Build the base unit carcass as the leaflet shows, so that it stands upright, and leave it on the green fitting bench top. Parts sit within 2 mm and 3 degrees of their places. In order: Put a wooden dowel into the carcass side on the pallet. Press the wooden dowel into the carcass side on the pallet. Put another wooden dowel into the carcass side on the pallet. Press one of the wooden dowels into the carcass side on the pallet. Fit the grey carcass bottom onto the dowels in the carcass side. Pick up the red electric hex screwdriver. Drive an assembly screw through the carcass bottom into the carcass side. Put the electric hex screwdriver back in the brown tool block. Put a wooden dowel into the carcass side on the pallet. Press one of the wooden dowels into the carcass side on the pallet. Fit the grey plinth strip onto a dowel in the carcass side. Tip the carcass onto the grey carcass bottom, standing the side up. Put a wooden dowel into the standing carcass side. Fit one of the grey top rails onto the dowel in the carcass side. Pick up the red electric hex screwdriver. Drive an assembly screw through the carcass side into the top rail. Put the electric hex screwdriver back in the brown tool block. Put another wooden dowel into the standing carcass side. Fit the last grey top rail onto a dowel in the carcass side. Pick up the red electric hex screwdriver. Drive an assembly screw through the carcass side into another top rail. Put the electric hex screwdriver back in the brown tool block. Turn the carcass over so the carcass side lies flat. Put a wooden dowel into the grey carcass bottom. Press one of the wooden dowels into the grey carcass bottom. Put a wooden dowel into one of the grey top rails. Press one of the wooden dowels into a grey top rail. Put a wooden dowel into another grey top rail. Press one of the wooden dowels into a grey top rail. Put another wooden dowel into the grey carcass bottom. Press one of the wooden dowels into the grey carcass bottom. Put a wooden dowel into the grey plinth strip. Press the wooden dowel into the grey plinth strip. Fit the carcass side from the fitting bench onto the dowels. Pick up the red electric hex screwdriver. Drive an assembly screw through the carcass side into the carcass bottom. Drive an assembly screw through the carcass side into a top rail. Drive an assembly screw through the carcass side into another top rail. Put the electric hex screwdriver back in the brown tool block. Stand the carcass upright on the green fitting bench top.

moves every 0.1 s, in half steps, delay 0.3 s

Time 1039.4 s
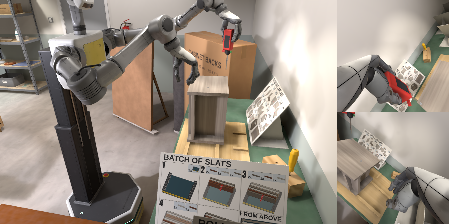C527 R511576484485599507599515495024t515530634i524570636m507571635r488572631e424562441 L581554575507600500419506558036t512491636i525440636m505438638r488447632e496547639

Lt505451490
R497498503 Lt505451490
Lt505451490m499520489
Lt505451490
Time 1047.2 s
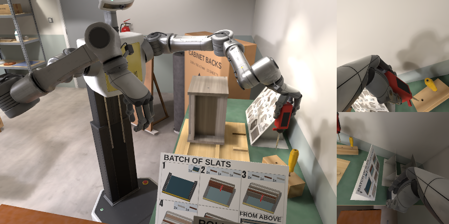C527 R474575397489599513578517439024t515530634i524570636m507571635r488572631e381561415 L616613462506600507402508483036t512490636i526440636m505438638r488447632e561555541

L499526504
L499510504t510452491m497521489
Lt510452490i493526486m494523487
Lt511452490m496522488
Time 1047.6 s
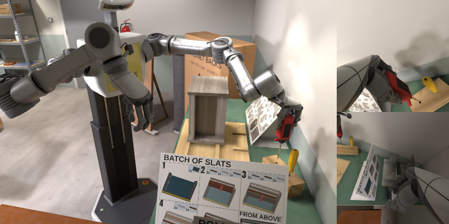C527 R474575397489599513578517439024t515530634i524570636m507571635r488572631e381561415 L618623462507600507402508482035t512490636i527440636m511437638r488447632e560561539

Lt511452490i493527485m501517491
Lt511452490i494528485m502516492
Lt511452491
L497494501t511452491i493527486m500518491
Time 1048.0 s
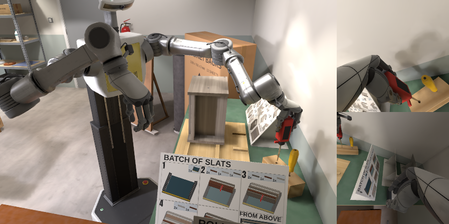C527 R474575397489599513578517439024t515530634i524570636m507571635r488572631e381561415 L618624462507599507402508482036t512490636i525440636m503438638r488447632e560561539

Lt511452491m498520490
Lt511452490m498520489
Lt511452491m499520490
Lt511452491m501517492
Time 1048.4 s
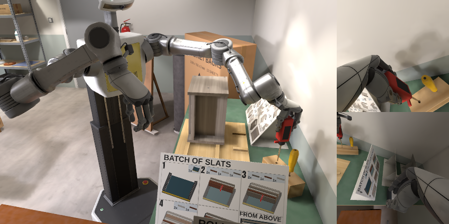C527 R474575397489599513578517439024t515530634i524570636m507571635r488572631e381561415 L618624461507599507402508482035t512490636i527440636m508437638r488447632e560561539

Lt512452490m497521489
L498500506t512452490i492526486m495523487
L498506506498500499500t512452490m496522488
L497508507t512452490
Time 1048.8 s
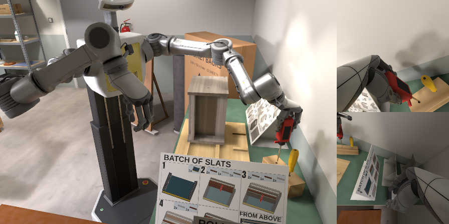C527 R474575397489599513578517439024t515530634i524570636m507571635r488572631e381561415 L618624461507599507402508482035t512490636i527440636m509437638r488447632e560561539

L495506507t512452490m498520489
L496504505t513452490m496522488
L499504504t513452490
L499504504t513452491m494523487
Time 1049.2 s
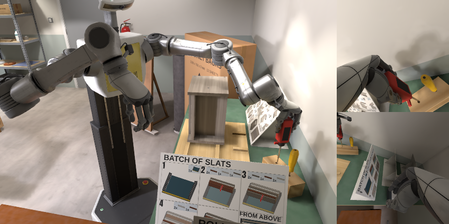C527 R474575397489599513578517439024t515530634i524570636m507571635r488572631e381561415 L618626462507600507402508482035t512490636i527440636m509437638r488447632e561562540

L499506504t514452490
L499506504t514452491m496522488
L497506503t514452490m498521489
L497506503t514452490m498520489
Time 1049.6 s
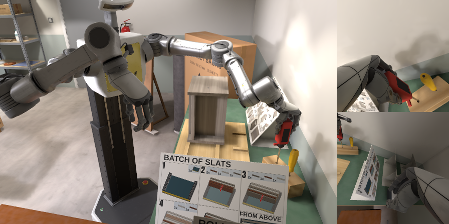C527 R474575397489599513578517439024t515530634i524570636m507571635r488572631e381561415 L618628462507600507402508482035t512490636i527440636m508437638r488447632e561563540

L498506506t514451491m500519491
L498504506t514451491i493527486m503515493r500499500
L499500504t514451490m502516492
Lt513452490m502517491
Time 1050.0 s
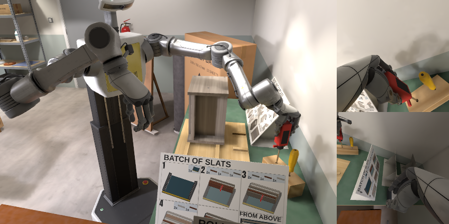C527 R474575397489599513578517439024t515530634i524570636m507571635r488572631e381561415 L618630462507600507402508482036t512490636i527440636m503438638r488447632e560565539

Lt513452490i493528485m500519490
Lt514452490
L498498506t514452490m499520489
L498516506t514452490m501518491
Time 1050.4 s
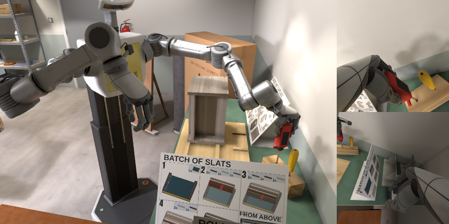C527 R474575397489599513578517439024t515530634i524570636m507571635r488572631e381561415 L618631462507600507402508482036t512490636i526440636m507437638r488446632e560565539

L499536504t514452490m499520490e486526480
L499542504t514452490i493527486m495523487e485526477
L497536503t514452490m499520489
L497526503t513452491i493528485m502517492
